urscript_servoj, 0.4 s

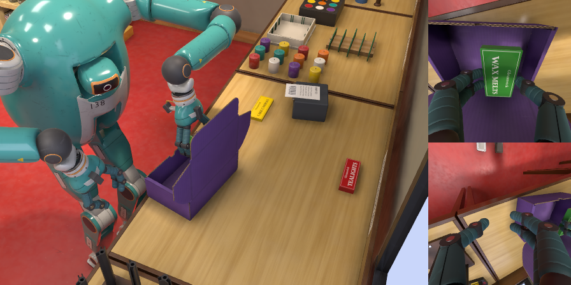R joints 86 95 -77 124 106 -56 -48, 405 -252 124, 11 36 -93, -5 93 36, 36, tips 0 -27 145, 12 26 147, -12 25 146. L joints 96 37 -70 103 73 -91 -6, 479 11 122, 26 0 -97, 2 100 1, 51, tips 0 34 145, 12 -34 146, -12 -34 147. Torso joints 459. Base. Camera 1012 -659 933, -43 59 -68, 82 58 -1
servoj([1.4962, 1.6575, -1.3390, 2.1611, 1.8581, -0.9797, -0.8363]) # right
rq_move(183) # right
set_thumb([0.000, -0.027, 0.145]) # right
set_index([0.012, 0.026, 0.147]) # right
set_middle([-0.012, 0.025, 0.146]) # right
servoj([1.6771, 0.6541, -1.2150, 1.8014, 1.2801, -1.5892, -0.1040]) # left
rq_move(152) # left
set_thumb([0.000, 0.034, 0.145]) # left
set_index([0.012, -0.034, 0.146]) # left
set_middle([-0.012, -0.034, 0.147]) # left
set_torso([0.459])
set_base([0.000, 0.000, 0.0000])

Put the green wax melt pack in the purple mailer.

servoj([1.4989, 1.6563, -1.3375, 2.1622, 1.8591, -0.9822, -0.8328]) # right
rq_move(182) # right
set_thumb([0.000, -0.027, 0.146]) # right
set_middle([-0.012, 0.026, 0.147]) # right
servoj([1.7452, 0.4651, -1.2431, 1.6224, 1.2726, -1.5824, -0.0660]) # left
rq_move(181) # left
set_thumb([0.000, 0.026, 0.143]) # left
set_index([0.012, -0.027, 0.145]) # left
set_middle([-0.012, -0.027, 0.146]) # left
set_base([0.000, 0.000, 0.0004])
